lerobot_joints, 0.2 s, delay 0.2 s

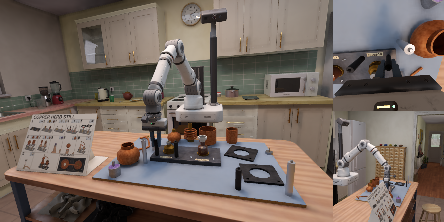R joints 9 47 88 0 45 170, 657 -93 88, 0 0 -100, 2 -100 0, 18. Torso joints 583. Base. Camera 1360 196 402, -93 -30 -20, -29 95 -7
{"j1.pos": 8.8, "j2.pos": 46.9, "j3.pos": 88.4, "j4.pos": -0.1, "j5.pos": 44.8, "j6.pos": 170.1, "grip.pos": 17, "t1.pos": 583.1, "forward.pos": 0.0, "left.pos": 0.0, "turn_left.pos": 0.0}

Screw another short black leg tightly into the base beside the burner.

{"j1.pos": 8.7, "j2.pos": 46.8, "j3.pos": 88.5, "j4.pos": -0.2, "j5.pos": 44.8, "j6.pos": 140.4, "grip.pos": 30, "t1.pos": 583.3, "forward.pos": 0.0, "left.pos": 0.0, "turn_left.pos": 0.0}
